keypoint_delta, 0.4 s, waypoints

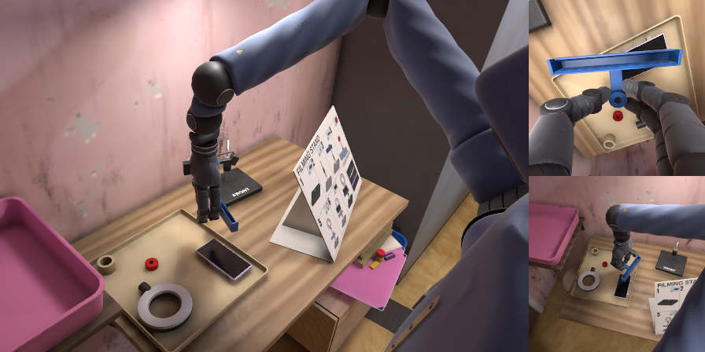R -100 698 809, -1 100 -1, 36 0 -93, 16, tips 0 -20 176, 15 16 178, -15 21 178. Base. Camera 851, 4 58 81, 100 -8 0

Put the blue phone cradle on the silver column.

R515457606515499490487500514t500513495i500490496m500488496 B500500500
